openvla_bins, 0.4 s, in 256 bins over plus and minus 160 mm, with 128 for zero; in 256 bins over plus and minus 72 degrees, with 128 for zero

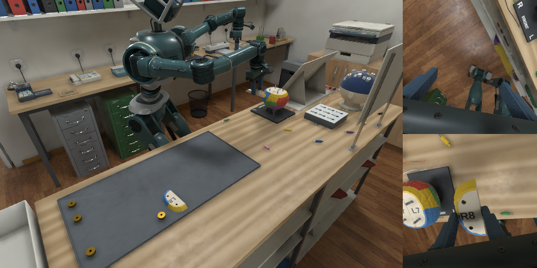R 272 -216 1123, 14 75 64, -73 52 -45, 42. L 213 -506 1391, 2 83 56, -12 55 -82, 110. Base. Camera 642, -2 -83 -56

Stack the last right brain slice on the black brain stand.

153 117 151 128 133 131 76 128 128 128 128 128 128 255 128 128 128
